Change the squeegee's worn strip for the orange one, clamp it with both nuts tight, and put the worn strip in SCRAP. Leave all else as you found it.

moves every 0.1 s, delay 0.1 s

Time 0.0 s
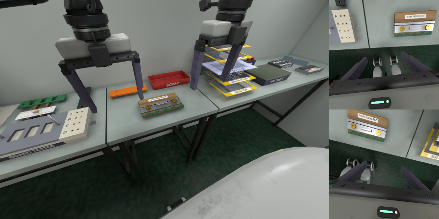C543 R541552335500600500590500544128e603491293 L466556313500600500590500544128e418502257

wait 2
R502500500500501500500
R504499501500504500500
R507499501500506501500
R510498501501508501500
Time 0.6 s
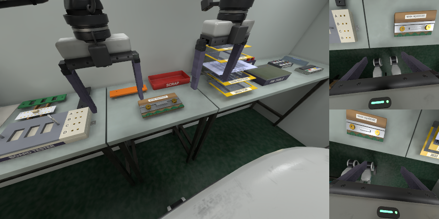C543 R542551335500600500591500541128e603492292 L466556313500600500590500544128e418502257

R513498501501510501500e510502491
R515498501500513502500e510501489
R517498501500515502500e512504489
R518499501500516503500e514507489
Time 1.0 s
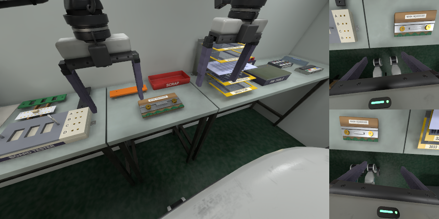C543 R548550335497600501597503524128e608493289 L466556313500600500590500544128e418502257

R519500500500518503500e516509488
R520501499499519503500e516510488
R520503498498520504500e516512488
R519504497498522505500e517515487
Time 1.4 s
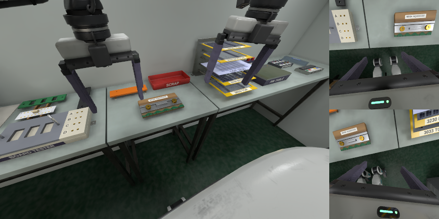C543 R557551335491600502599509493128e616499283 L466557313500600500590500544128e418502257

R518506496497523505500e517517488
R515508496496522506500e516519490
R512510495495522506500
R510511494494522506500
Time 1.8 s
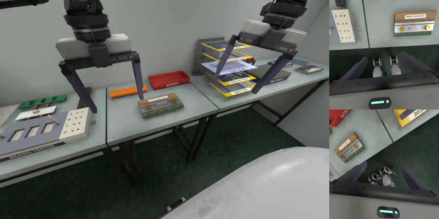C543 R564555333482598501590517459128e624508278 L466557313500600500590500544128e417502257

R506512494493522506500
R501514495492521507500e509526499
R496514494491520507500e508530503
R493514494490519506500e505529506
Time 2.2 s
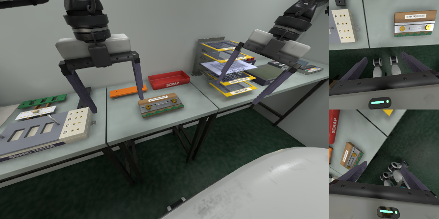C543 R565559331472596497572519434128e627516277 L466557313500600500590500544128e417502257

R489514494490518504500e503526507
R485513494490517504500e500526511
R481511495489515503500e498524514
R478509494489514502500e495521518
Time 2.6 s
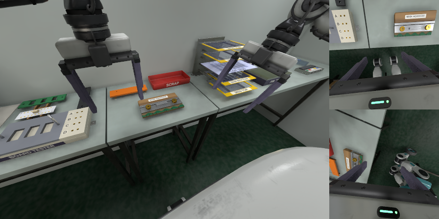C543 R559565329464593491551512415128e629528280 L466556313500600500590500544128e418502257

R477508494490513500500e492518518
R476505494491512499500e490515520
R476504494492511498500e489513522
R476502494493510497500e487506521 Le500499500
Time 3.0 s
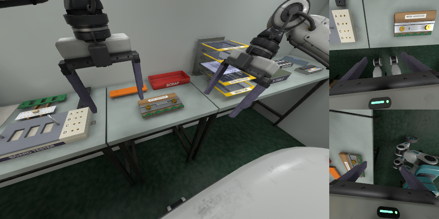C543 R548569326462591484531496405128e624538290 L466557313500600500590500544128e417502257

R477501494493510495500e486500520 Le501500500
R477498494494511493500e484498523
R478497494496510492500e483494522 Le501499500
R482498495497509492500e484491517
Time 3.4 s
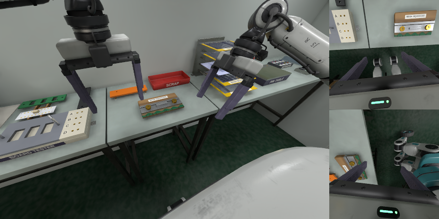C543 R540568323468593482518487403128e620538297 L466557313500600500590500544128e418502257

R486497496498510492500e486490515
R488496497500510491500e486488514
R490496497501509491500e487486512
R492496498502509492500e488483509
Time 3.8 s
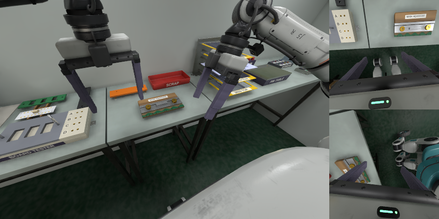C543 R534567322478596484502484401128e613533304 L466556313500600500590500544128e418502257

R494496499502510492500e488483508
R496495499503509492500e490483506
R498496500504508493500e491484504
R499496501504508493500e492485503
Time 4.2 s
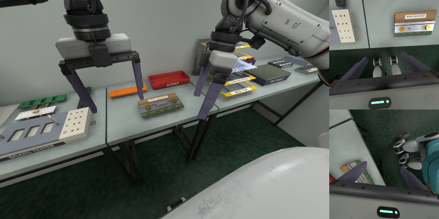C543 R531565321488599491486489402128e608526308 L466557313500600500590500544128e418502257

R500496501503508494500e493486502
R501496501503507495500e494487501
R501496501503506496500e496489500
R501497501503505497500e496491500
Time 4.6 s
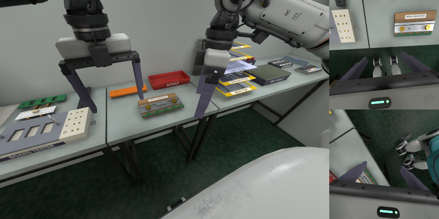C543 R532563322496600497474496403128e604519309 L466557313500600500590500544128e418502257

R501498501502504497500
R501498501501503498500
R500499500501501499500
R500500500
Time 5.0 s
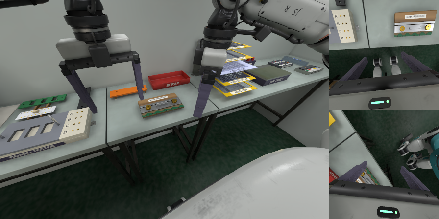C543 R532562322500600500469500405128e603517309 L466557313500600500590500544128e418502257

R500500500500500500500
hold
hold
B504500498
B517500494
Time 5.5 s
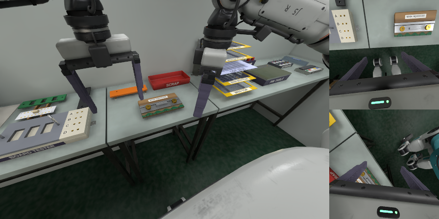C543 R532562322500600500469500405128e603517309 L466557313500600500590500544128e418502257

B532500489
B543499486
B543499485
B534500488
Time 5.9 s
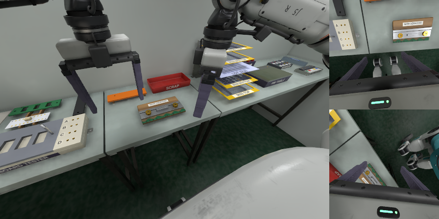C543 R532562322500600500469500405128e603517310 L466557313500600500590500544128e417502259

B518500494
hold
B499500500
B500500499
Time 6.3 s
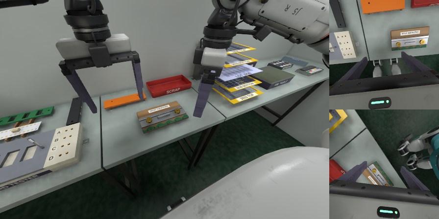C543 R532562322500600500469500405128e603517309 L466557313500600500590500544128e418502257

B502500499
B504500499
B505500499
B506500498
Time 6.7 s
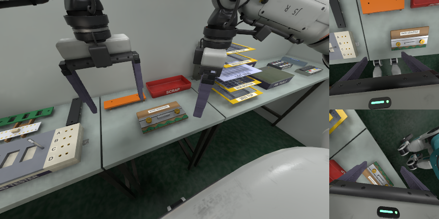C543 R532562322500600500469500405128e603517309 L466557313500600500590500544128e418502257

B507500498
B508500497
B508500497
B508500497
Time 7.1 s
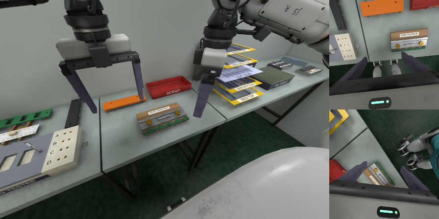C543 R532562322500600500469500405128e603517309 L466557313500600500590500544128e417502257

B509500497
B509500497
B510500497
B510500497
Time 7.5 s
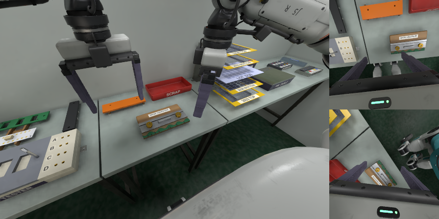C543 R532562322500600500469500405128e603517310 L466557313500600500590500544128e417502257

B510500496
B510500496
B511500496
B511500496
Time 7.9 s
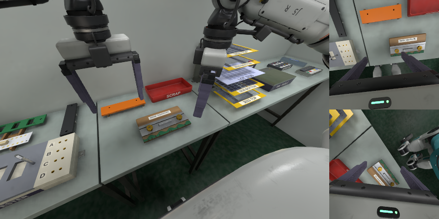C543 R532562322500600500469500405128e603517309 L466557313500600500590500544128e418502257

B511500496
B510500497
B510500497
B510500497
